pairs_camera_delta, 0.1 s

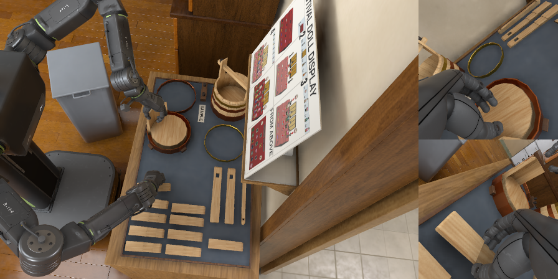R -192 168 1180, 14 47 87, 0 -88 48, 26, tips 13 19 104, 20 58 105, 6 58 105, -8 34 51, -17 33 46. L -198 -77 1178, -19 51 84, -98 -9 -17, 20, tips 12 -23 104, 20 -55 106, 5 -56 105, -9 -34 53, -18 -33 48. Base. Camera 1183, 6 -46 -89

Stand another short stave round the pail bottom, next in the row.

R: position x=+8 y=-33 z=-20 rotation rx=-3.0 ry=+6.0 rz=-12.2 grip=-15 thumb thumb_x=+1 thumb_y=+13 thumb_z=-3 index index_x=-1 index_y=-6 index_z=-2 middle middle_x=+0 middle_y=-6 middle_z=-2 ring ring_x=+0 ring_y=+0 ring_z=-1 little little_x=+0 little_y=+0 little_z=-1 | L: position x=+35 y=+24 z=-28 rotation rx=-9.3 ry=-13.8 rz=+1.7 grip=-1 thumb thumb_x=+0 thumb_y=+1 thumb_z=+0 index index_x=-1 index_y=+0 index_z=+0 middle middle_x=+0 middle_y=+0 middle_z=+0 ring ring_x=+0 ring_y=+0 ring_z=+2 little little_x=+1 little_y=+0 little_z=+0 | base forward=+0 left=+0 turn_left=+0.0
